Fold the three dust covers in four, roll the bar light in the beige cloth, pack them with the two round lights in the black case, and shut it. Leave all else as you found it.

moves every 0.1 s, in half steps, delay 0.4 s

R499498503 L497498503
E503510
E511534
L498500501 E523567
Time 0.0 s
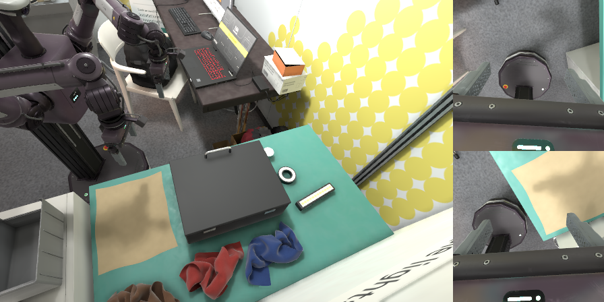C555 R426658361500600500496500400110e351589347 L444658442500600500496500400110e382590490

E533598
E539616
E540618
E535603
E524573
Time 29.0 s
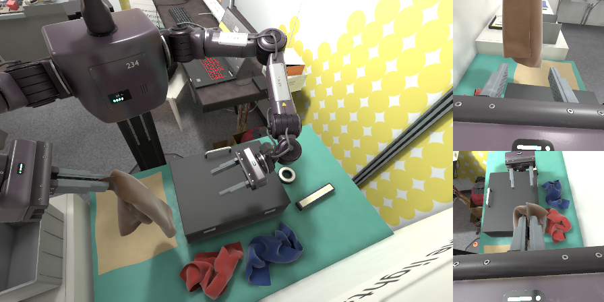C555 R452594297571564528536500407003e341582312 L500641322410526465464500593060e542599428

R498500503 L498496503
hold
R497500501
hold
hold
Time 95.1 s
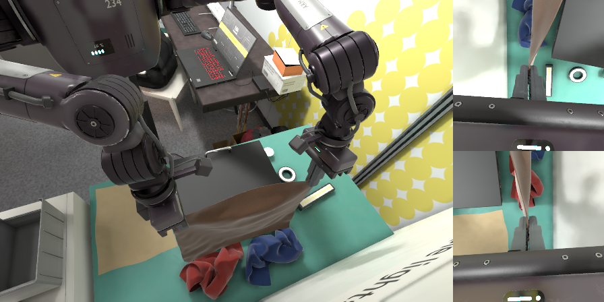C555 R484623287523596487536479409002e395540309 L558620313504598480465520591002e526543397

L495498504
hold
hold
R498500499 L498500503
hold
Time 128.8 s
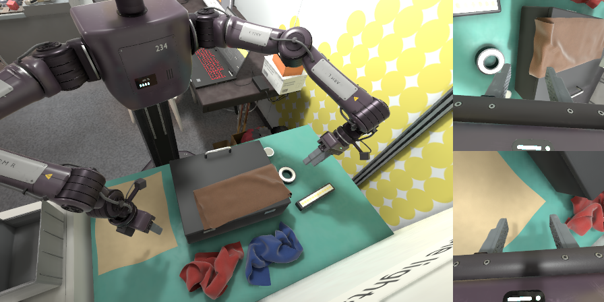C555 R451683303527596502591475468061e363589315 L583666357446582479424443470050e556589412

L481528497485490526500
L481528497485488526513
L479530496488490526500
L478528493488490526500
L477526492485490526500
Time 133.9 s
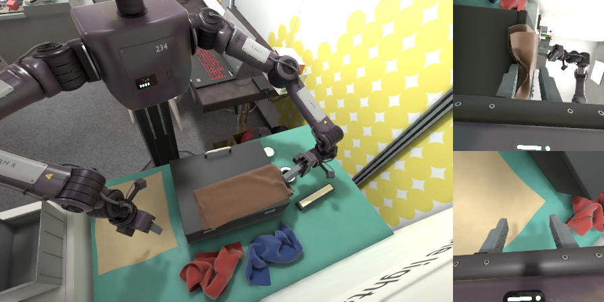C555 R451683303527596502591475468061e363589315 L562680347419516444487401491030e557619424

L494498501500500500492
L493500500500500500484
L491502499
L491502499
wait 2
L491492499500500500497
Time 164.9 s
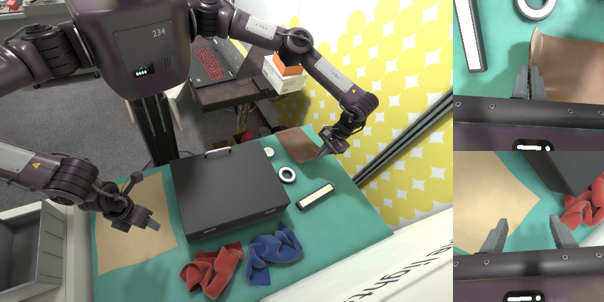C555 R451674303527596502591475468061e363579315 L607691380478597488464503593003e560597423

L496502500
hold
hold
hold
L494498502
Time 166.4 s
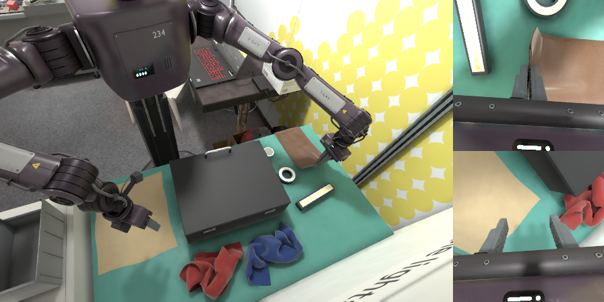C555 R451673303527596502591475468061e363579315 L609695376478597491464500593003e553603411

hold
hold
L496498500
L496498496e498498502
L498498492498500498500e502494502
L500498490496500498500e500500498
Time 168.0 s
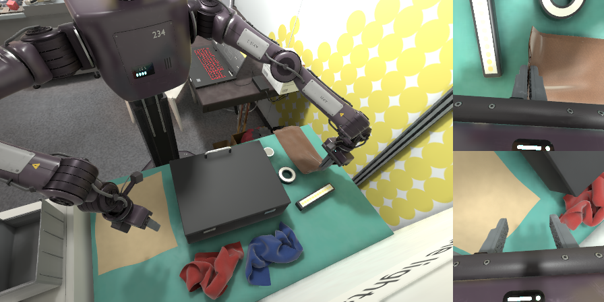C555 R451673303527596502591475468061e363579315 L611696371479597487464505593003e552605410

hold
hold
L494496504
hold
L494496504
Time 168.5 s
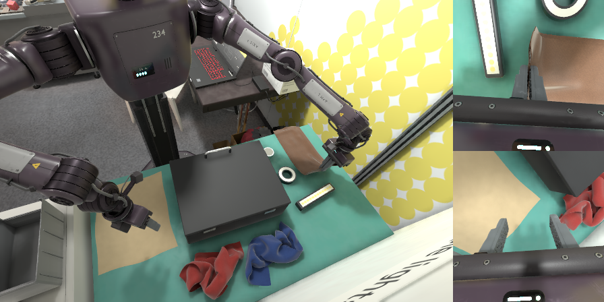C555 R451673303527596502591475468061e363579315 L611696370479597487464505593003e553604410

hold
hold
hold
L494490510498500498500
L491482518
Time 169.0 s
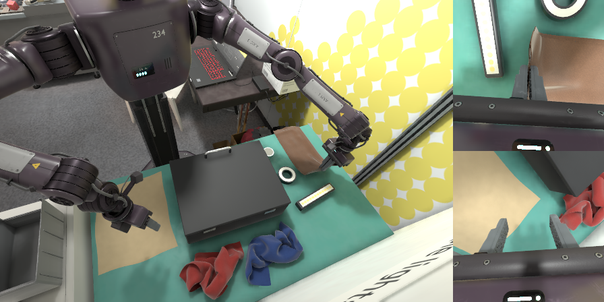C555 R451673303527596502591475468061e363579315 L611696370479597487464505593003e553603411

L487472527496500500500
L483468533496502500500
L484466537496504498500
L484466537496504498500
L486470537496502500500
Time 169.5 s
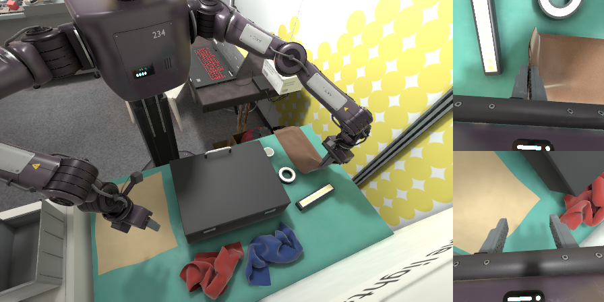C555 R451674303527596502591475468061e363579315 L610694372480597486464506593003e555600413

L485474535496502500500
L483476533494504498500
L484480537
L486484537494502498500
L486488537492502498500
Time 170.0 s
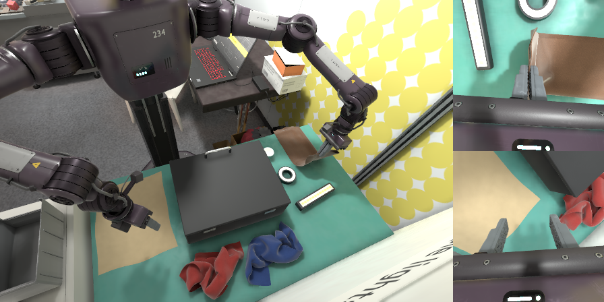C555 R451673303527596502591475468061e363579315 L607685383481596482467511594003e563589438

L486490539490502496500
L486490539486500497500
L486490541486500497500
L484490541486500497500
L484492539486500495500
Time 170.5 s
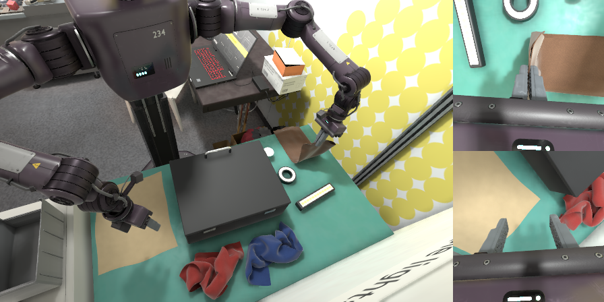C555 R451673303527596502591475468061e363579315 L604681392482596477469517594003e563587453

L484494539486500495500
L486494539486500497500
L486496539486500497500
L486500537486500495500
L486502537486500495500
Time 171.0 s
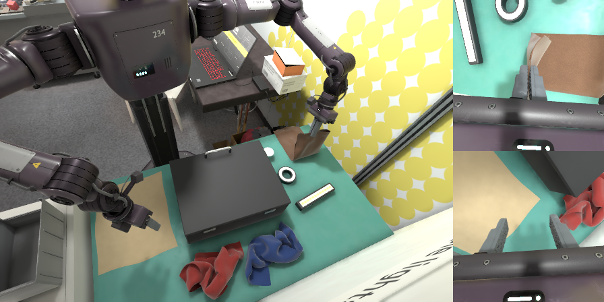C555 R451673303527596502591475468061e363579315 L600679403486592464470530590003e558587473

L486508537486500497500
L486514537486500497500
L488518537486500495500
L487520535486500495500
L487522535486500495500
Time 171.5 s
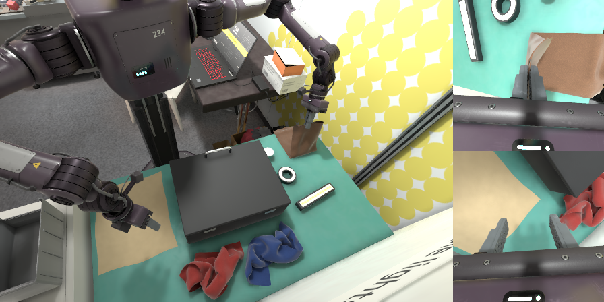C555 R451673303527596502591475468061e363579315 L597680414490587451471545585003e548588491

L487522533486500495500
L487522531486500495500
L489522528484500495500
L491524528484498495500
L491526526484498495500
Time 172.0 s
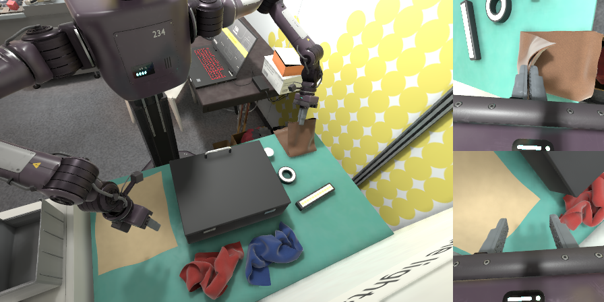C555 R451673303527596502591475468061e364579315 L594686423494581441474556579003e543587497

L489528524484500495500e494520504
L489528524486500495500e496520502
L491522518488500495500e500512498
L493516512492500496500e506508494
L507512516496498494500e523490479
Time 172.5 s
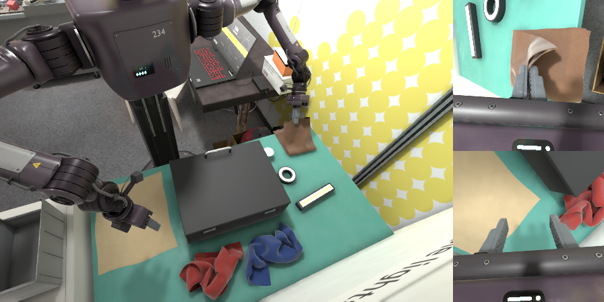C555 R451673303527596502591475468061e364579315 L592693430497571430476568570003e540588500

L509512516498498494500e546480454
L494514510494500498500e559486433
L486516507490500498500e559512423
L488518511488500497500e547540422
L490520510488500497500
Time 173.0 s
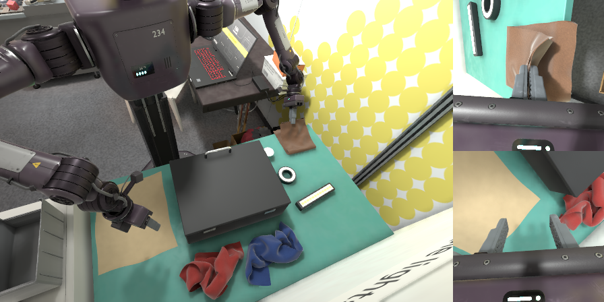C555 R451673303527596502591475468061e364579315 L592699435501565424479574564003e541590499

L490524510488500497500
L490524510488500497500
L490522508490500498500
L492516508492500498500
L494506506
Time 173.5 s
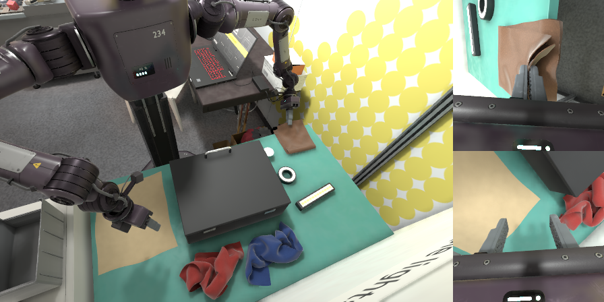C555 R451673303527596502591475468061e363579315 L590706439502559419481580557003e555601477

hold
hold
hold
hold
hold
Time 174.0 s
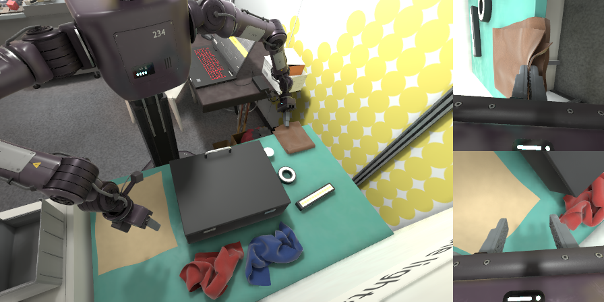C555 R451673303527596502591475468061e363579315 L589710441502554416482583552003e552613475

L500498498
hold
L500498498
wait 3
L498496498500500500510
L500494496500500500519
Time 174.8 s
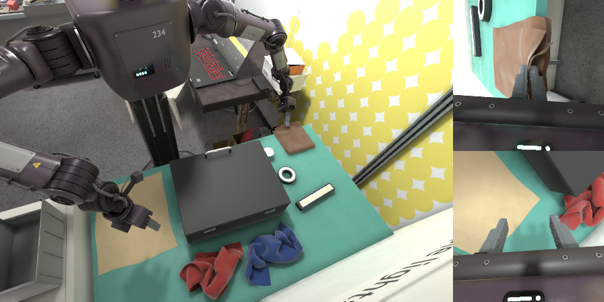C555 R451673303527596502591475468061e364579315 L589710440502554416482583553003e552613475

L500490496e502484508
L498488498500500498521e502480510
L498488502e502482508
L496488506e500488508
L497488514e498492510
L497488520e496494510
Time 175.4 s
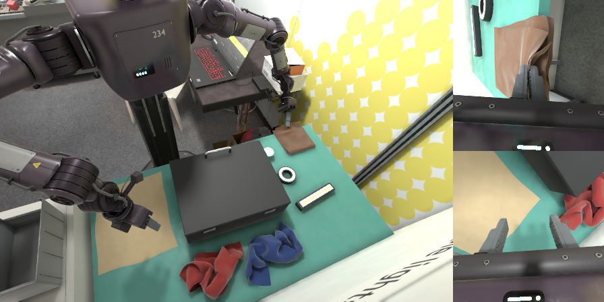C555 R451673303527596502591475468061e364579315 L589709439502554416482583553004e553611475

L495488526e495498512
L493488530e493500514
L493490528e492504510
L495492522e494506508
L496496510
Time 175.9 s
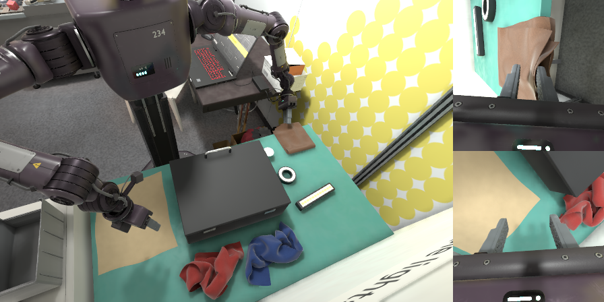C555 R451674303527596502591475468061e364579315 L589707442503554416483583553024e553607478

hold
L500496500
hold
hold
hold
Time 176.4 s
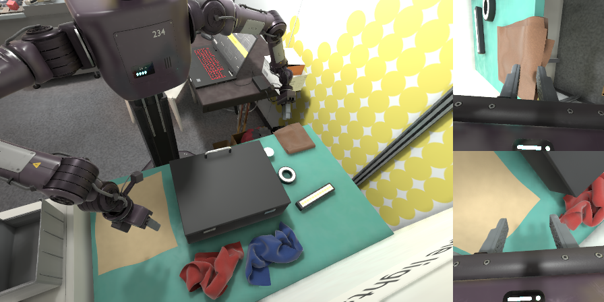C555 R451673303527596502591475468061e364579315 L588705448503554416483583553024e551608481

hold
R496492500502504496500 L498482498506496500500
R496486500506508494500 L498464496512492499500
R494482500508510492500 L490448492516490499500
R494480500510510492500 L483442487518490501500
R494478502512512489500 L481436481520490501500e465382534
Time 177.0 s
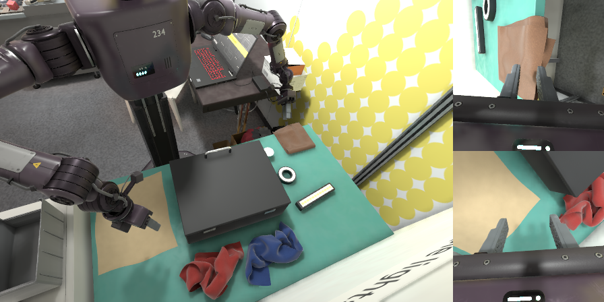C555 R451673303527596502591475467061e364579315 L589705448503555416482583553024e551608481

R496478502511516487500 L483436479524490501500
R498480500511516488500 L485440473526488503500
R500480500513514487500 L485444467524484507500
R498482502514512489500 L480450465520480511500
R496484502514512489500 L480454461516478511500
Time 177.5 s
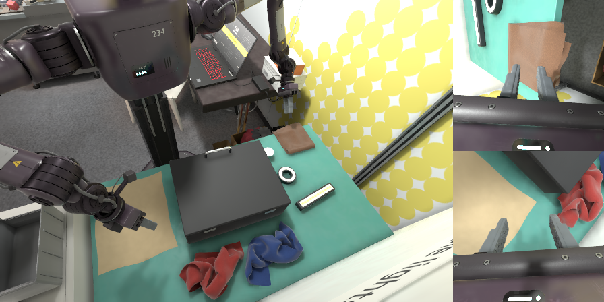C555 R450668303536593507584470455061e358580318 L586689445512568427476573564024e546575492

R498486504514510489500 L480456455515478513500
R498486504514510489500 L480460449513478515500
R498486502514510489500 L482462445513478515500
R498488502514510489500 L481464441513478515500
R498488504514510489500 L479466439515476513500
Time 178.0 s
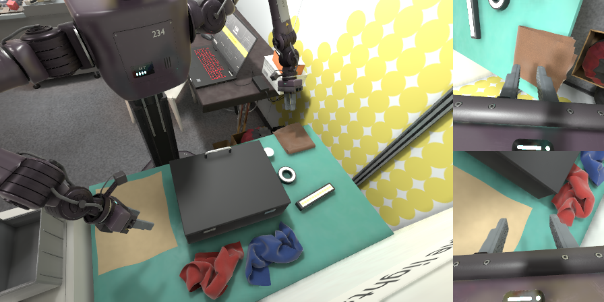C555 R450663303548587513573469440061e350582323 L582674433517583446457555571024e536551492

R498488504514510489500 L477468435515476513500
R498488504514512489500 L475470435515478515500
R498488504514512489500 L475474435515478515500
R500486504514510489500 L475478435513478513503
R500488504514508491500 L475480439513478511500
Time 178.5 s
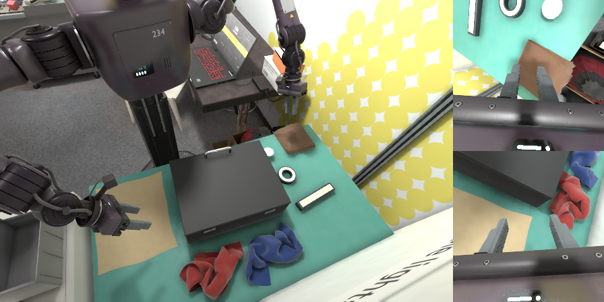C555 R450660304558579519564471429061e346584326 L576664416515591461434538565024e537550490

R500488504512508491496 L476482445511480512500e557608476
R500492504510506494500 L482488463506486508500e543612480
R498494504506504496500 L489492480504490502500e527592485
R498494504504502498500 L494494492502492500500e515574487
R498496504504500498500e502502498 L500494502500492502500e506526494
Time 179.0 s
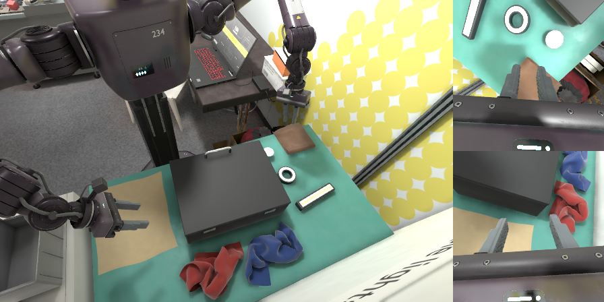C555 R450657305566572523555475420061e343585329 L570659399510596474419523555025e547562486

R498496502504500498500e500500498 L500492498500492502500e505472486
R498496502504502498500 L489496486e507448474
R500496502504502496500 L481498479502498502500e510448464
R500496502 L487494481500496502500e507454466
R498496502504502498497 L489494482500494502500e505458470
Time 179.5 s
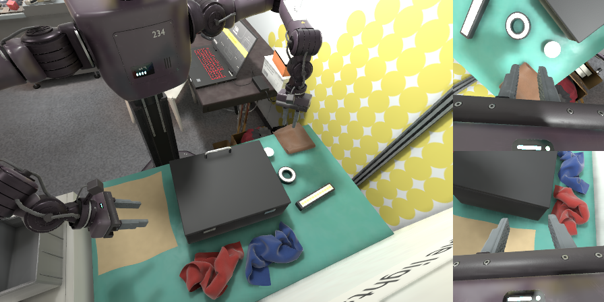C555 R451656305569568525552478418057e342586330 L569657394509597478414519547027e554581482

R500490506510504496500 L483488467502488504500
R500486508514506491500 L472484443504478506503
R502486506516508489500 L463484428504474508500
R502486506520508489500 L459486424504472508500
R502484508520508489495 L457486424504472508500
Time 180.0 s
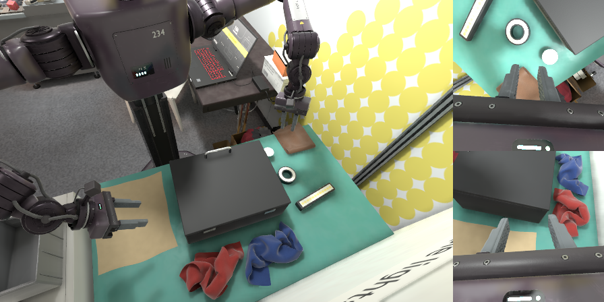C555 R451655305571565526550480416057e341586331 L566656388509598480411517542027e555569475

R502482508518508489492 L457486424504474508500
R505480512518506489500 L457488424504472508500
R505482512518506489500 L457492424504472508500
R504486508514506491500 L463494436504478506500
R504490506510504494500 L472496453502484504500
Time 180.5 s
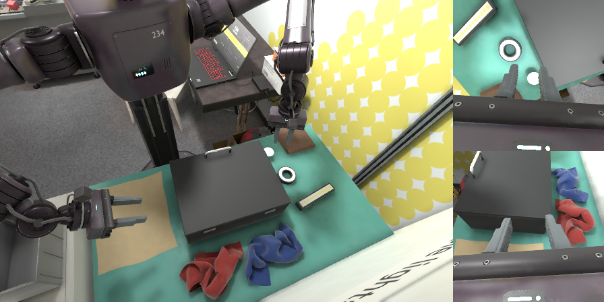C555 R452651307579553531542490410046e339587333 L556652367506599487402509519030e556552447

R502492506506502496500 L485496475500490502500
L496498494
hold
hold
hold
